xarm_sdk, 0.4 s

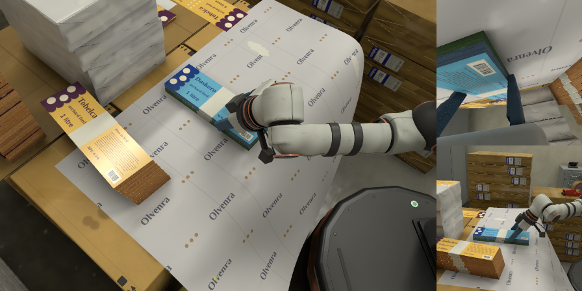R 485 -308 512, 41 -40 -82, 71 71 0, 96. Camera 569 122 1137, -10 -51 -85, -99 10 5
arm.set_servo_cartesian([484.6, -307.8, 512.5, 179.7, 35.1, 134.9])
arm.set_gripper_position(850)

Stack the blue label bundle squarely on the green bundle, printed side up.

arm.set_servo_cartesian([486.7, -306.7, 545.9, 179.8, 35.1, 134.9])
